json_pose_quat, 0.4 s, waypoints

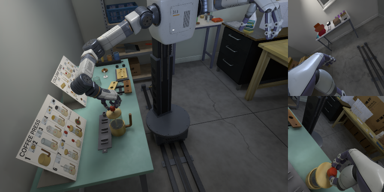R 341 -561 199, 0 0 -100, -8 100 0, 24, tips 15 26 124, 24 65 126, 6 65 125, -10 40 66, -21 39 60. L 610 -13 544, 0 0 -100, -100 0 0, 96, tips 15 12 123, 21 -106 124, 4 -106 125, -13 -107 122, -28 -104 102. Base. Camera 1015 -647 776, -72 29 -63, 43 90 -8
{"right": {"position": [0.341, -0.561, 0.199], "rotation": [0.001, 0.039, -0.999, 0.000], "gripper": 0.024, "thumb": [0.015, 0.026, 0.124], "index": [0.024, 0.065, 0.126], "middle": [0.006, 0.065, 0.125], "ring": [-0.010, 0.040, 0.066], "little": [-0.021, 0.039, 0.060]}, "left": {"position": [0.610, -0.013, 0.544], "rotation": [0.000, 0.707, -0.707, 0.000], "gripper": 0.096, "thumb": [0.015, 0.012, 0.123], "index": [0.021, -0.106, 0.124], "middle": [0.004, -0.106, 0.125], "ring": [-0.013, -0.107, 0.122], "little": [-0.028, -0.104, 0.102]}, "base": [0.000, 0.000, 0.000]}

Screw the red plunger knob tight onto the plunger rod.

{"right": {"position": [0.341, -0.561, 0.194], "rotation": [0.001, -0.122, -0.993, 0.000], "gripper": 0.019, "thumb": [0.016, 0.030, 0.124], "index": [0.023, 0.062, 0.124], "middle": [0.006, 0.060, 0.124], "ring": [-0.010, 0.041, 0.066]}}
